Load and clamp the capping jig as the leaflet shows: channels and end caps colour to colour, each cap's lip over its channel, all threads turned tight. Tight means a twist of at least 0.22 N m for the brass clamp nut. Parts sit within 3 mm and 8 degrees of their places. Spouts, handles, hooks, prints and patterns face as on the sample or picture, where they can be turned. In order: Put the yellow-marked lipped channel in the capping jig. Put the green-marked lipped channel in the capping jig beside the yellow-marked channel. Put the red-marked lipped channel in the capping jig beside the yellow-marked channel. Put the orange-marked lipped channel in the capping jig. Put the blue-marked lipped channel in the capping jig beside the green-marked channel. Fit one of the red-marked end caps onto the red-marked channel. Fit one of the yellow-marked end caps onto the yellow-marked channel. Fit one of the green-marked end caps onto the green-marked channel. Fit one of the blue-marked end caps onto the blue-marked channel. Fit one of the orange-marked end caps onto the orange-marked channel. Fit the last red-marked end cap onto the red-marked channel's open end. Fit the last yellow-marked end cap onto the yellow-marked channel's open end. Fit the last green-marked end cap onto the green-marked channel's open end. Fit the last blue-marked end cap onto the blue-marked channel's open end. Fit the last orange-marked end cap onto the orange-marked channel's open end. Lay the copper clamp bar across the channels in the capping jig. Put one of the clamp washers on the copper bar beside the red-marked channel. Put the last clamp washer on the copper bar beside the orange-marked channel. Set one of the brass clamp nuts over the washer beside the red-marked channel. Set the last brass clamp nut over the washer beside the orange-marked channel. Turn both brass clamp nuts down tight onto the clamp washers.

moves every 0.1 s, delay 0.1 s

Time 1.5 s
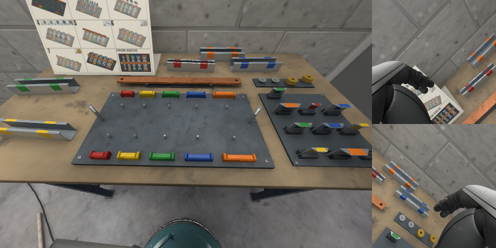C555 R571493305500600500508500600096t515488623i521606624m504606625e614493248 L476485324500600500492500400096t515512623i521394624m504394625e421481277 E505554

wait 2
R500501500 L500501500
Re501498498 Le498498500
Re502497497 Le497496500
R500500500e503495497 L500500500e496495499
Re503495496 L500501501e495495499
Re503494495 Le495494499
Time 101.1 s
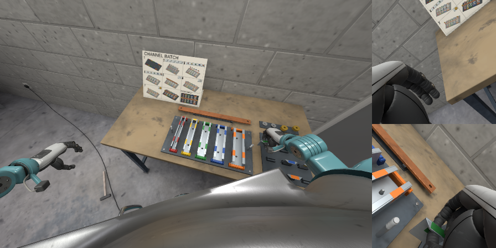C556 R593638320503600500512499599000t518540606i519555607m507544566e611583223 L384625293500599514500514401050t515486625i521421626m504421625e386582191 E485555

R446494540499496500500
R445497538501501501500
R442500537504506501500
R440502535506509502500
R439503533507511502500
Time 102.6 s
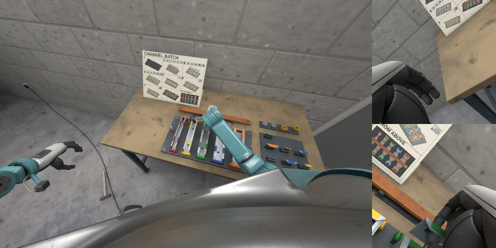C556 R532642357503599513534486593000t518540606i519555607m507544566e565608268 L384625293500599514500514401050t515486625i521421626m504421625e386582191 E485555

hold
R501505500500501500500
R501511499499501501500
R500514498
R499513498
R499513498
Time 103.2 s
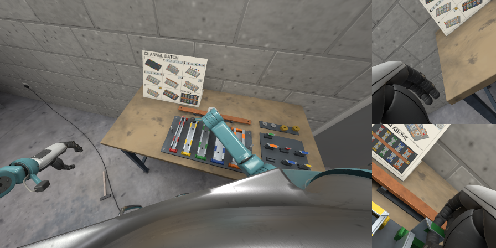C556 R533645356502599512535488593000t518540606i519555607m507544566e565609267 L384625293500599514500514401050t515486625i521421626m504421625e386582191 E485555

R500513499
R500512500501500500500
R500511500502500500500
hold
R500502500
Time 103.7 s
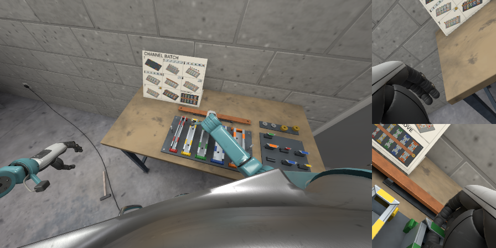C556 R532652356502599514535486593000t518540606i519555607m507544566e565609266 L384625293500599514500514401050t515485625i521421626m504421625e386582191 E485555

hold
hold
hold
Re505499503
R500499498t500501500i500499500e507498504
R500499497t500499500i500501500e505499502
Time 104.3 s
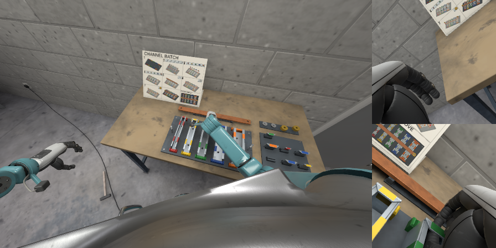C556 R532652356502599514535486593000t518540606i519555607m507544566e565609266 L384625293500599514500514401050t515486625i521421626m504421625e386582191 E485555

R499499496t500498500i500502500e502500499
R499499496t500497500i500502500e501500499
R499498496t500497500i500502499
R499494497t500494500i499504499m500500501
R500491499t500494501m500500504
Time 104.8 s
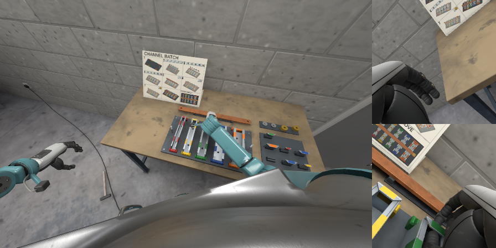C556 R532652355502599514535486593000t518538606i518560608m507544566e567609266 L384625293500599514500514401050t515486625i521421626m504421625e386582191 E485555

R500493500t500495500i499502499m500500506
R500497500m499500506
Rt500499500i500500501
hold
Ri500499500m500500501
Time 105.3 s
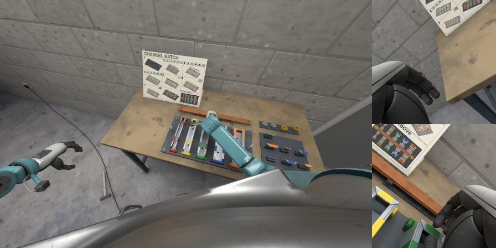C556 R532649354502599514535486593007t517532606i518563608m506543573e567609266 L384625293500599514500514401050t515486625i521421626m504421625e386582191 E485555

R500498500t500494501i500504499m500500501
R500493500
R505486498500501500500
R513481494499501501500t500498499
R528481487497501503500t500500499
R544484480495502505500
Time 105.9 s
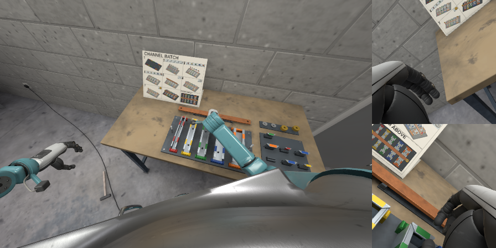C556 R534644353502599514535486593014t518526607i518567607m506543574e569609265 L384625293500599514500514401050t515486625i521421626m504421625e387582191 E485555

R556486474493503506500
R561487471493503507500e548488473
R561488471493503507500e549483470
R561489471494503507500
R561489470494503506500
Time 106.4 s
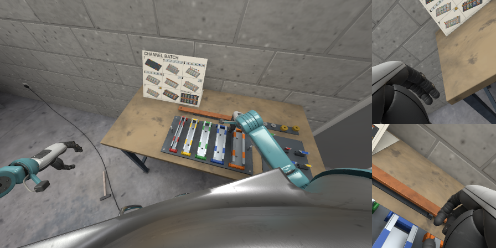C556 R561637340491600503540501592014t518527606i518567607m506543574e591604253 L384625293500599514500514401050t515486625i521421626m504421625e386582191 E485555

R561491469495503505500
R560493468496502503500
R559495466
R558497464500499498500
R557500463502498496500
